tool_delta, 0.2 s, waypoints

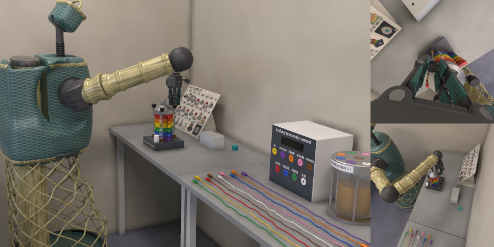R -52 527 2743, 0 100 0, -48 0 -88, 23. Base. Camera 780, 0 23 97, 100 -2 0

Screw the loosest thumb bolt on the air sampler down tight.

R500499500500500504492 B500500500
